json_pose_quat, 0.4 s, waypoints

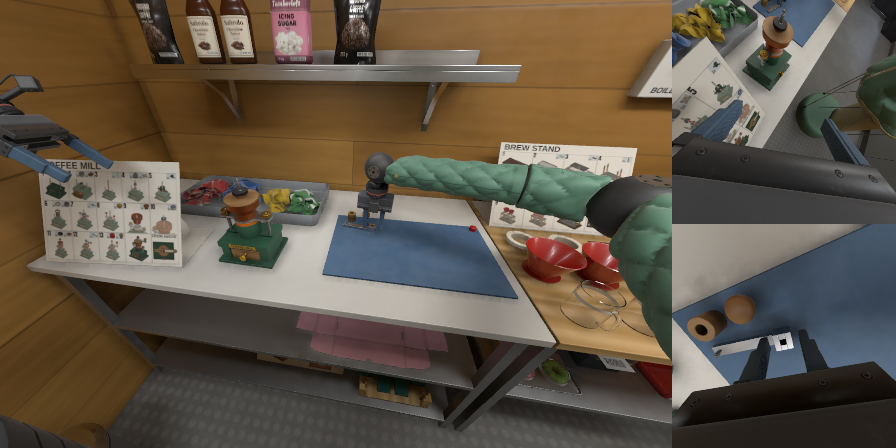R 796 37 33, 0 0 -100, -7 -100 0, 40. L 470 635 311, 19 -67 -72, -89 -42 15, 110. Camera 145 25 487, 80 18 -58, 22 -98 0
{"right": {"position": [0.796, 0.037, 0.033], "rotation": [0.001, 0.999, -0.037, 0.002], "gripper": 0.040}, "left": {"position": [0.470, 0.635, 0.311], "rotation": [0.257, 0.798, -0.474, 0.270], "gripper": 0.110}}

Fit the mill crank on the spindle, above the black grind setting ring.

{"right": {"rotation": [-0.002, 0.999, -0.037, 0.000], "gripper": 0.012}, "left": {"position": [0.471, 0.635, 0.311]}}
